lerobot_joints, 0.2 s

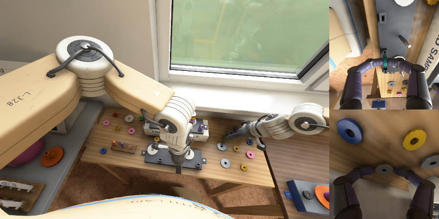R joints 79 49 -111 100 -37 -18 8, 439 -274 2, 33 23 -91, -56 83 0, 46, tips 0 -31 130, 0 31 130. L joints 91 -13 -110 98 -63 -6 19, 262 -33 52, 0 -13 -99, 100 -1 1, 3, tips 0 11 131, 0 -8 132. Torso joints 464. Base. Camera 99 7 585, 61 8 -79, 12 -99 0
{"right_j1.pos": 79.0, "right_j2.pos": 49.4, "right_j3.pos": -110.6, "right_j4.pos": 99.8, "right_j5.pos": -36.9, "right_j6.pos": -18.0, "right_j7.pos": 7.5, "right_grip.pos": 36, "right_thumb_x.pos": 0.0, "right_thumb_y.pos": -31.3, "right_thumb_z.pos": 130.3, "right_index_x.pos": 0.0, "right_index_y.pos": 30.9, "right_index_z.pos": 130.4, "left_j1.pos": 91.5, "left_j2.pos": -12.7, "left_j3.pos": -110.3, "left_j4.pos": 97.9, "left_j5.pos": -62.9, "left_j6.pos": -6.0, "left_j7.pos": 19.0, "left_grip.pos": 2, "left_thumb_x.pos": 0.0, "left_thumb_y.pos": 11.2, "left_thumb_z.pos": 130.8, "left_index_x.pos": 0.0, "left_index_y.pos": -8.1, "left_index_z.pos": 131.7, "t1.pos": 463.7, "forward.pos": 0.0, "left.pos": 0.0, "turn_left.pos": 0.0}

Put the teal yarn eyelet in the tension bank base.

{"right_j1.pos": 79.0, "right_j2.pos": 49.4, "right_j3.pos": -110.6, "right_j4.pos": 99.8, "right_j5.pos": -36.9, "right_j6.pos": -18.0, "right_j7.pos": 7.5, "right_grip.pos": 36, "right_thumb_x.pos": 0.0, "right_thumb_y.pos": -31.4, "right_thumb_z.pos": 130.4, "right_index_x.pos": 0.0, "right_index_y.pos": 31.1, "right_index_z.pos": 131.1, "left_j1.pos": 91.3, "left_j2.pos": -12.6, "left_j3.pos": -110.5, "left_j4.pos": 98.3, "left_j5.pos": -62.7, "left_j6.pos": -6.7, "left_j7.pos": 19.1, "left_grip.pos": 0, "left_thumb_x.pos": 0.0, "left_thumb_y.pos": -7.7, "left_thumb_z.pos": 115.8, "left_index_x.pos": 0.0, "left_index_y.pos": 19.9, "left_index_z.pos": 106.7, "t1.pos": 463.7, "forward.pos": 0.2, "left.pos": 0.1, "turn_left.pos": 0.0}
